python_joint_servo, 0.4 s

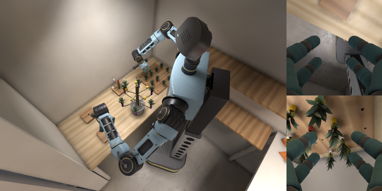R joints 80 57 -121 89 81 -76 85, 373 -402 146, -32 -28 -90, 66 -75 0, 46, tips 18 -31 131, 19 31 131, -19 31 131, -19 -31 131. L joints 31 49 -41 110 57 -100 132, 430 244 244, 0 0 -100, 0 -100 0, 39, tips 19 28 131, 19 -28 131, -19 -28 131, -19 28 131. Torso joints 817. Base. Camera 101 551 1201, 17 -53 -83, -95 -31 1
right.servo_j([1.396, 0.993, -2.112, 1.552, 1.415, -1.322, 1.491])
right.gripper.move(0.046)
right.move_thumb(0.018, -0.031, 0.131)
right.move_index(0.019, 0.031, 0.131)
right.move_middle(-0.019, 0.031, 0.131)
right.move_ring(-0.019, -0.031, 0.131)
left.servo_j([0.541, 0.853, -0.710, 1.925, 0.991, -1.738, 2.309])
left.gripper.move(0.039)
left.move_thumb(0.019, 0.028, 0.131)
left.move_index(0.019, -0.028, 0.131)
left.move_middle(-0.019, -0.028, 0.131)
left.move_ring(-0.019, 0.028, 0.131)
torso.move(0.817)
base.move(0.000, 0.000, 0.000)

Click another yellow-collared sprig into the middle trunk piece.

right.servo_j([1.364, 1.037, -2.131, 1.567, 1.380, -1.273, 1.486])
left.move_index(0.019, -0.028, 0.132)
left.move_middle(-0.019, -0.028, 0.132)
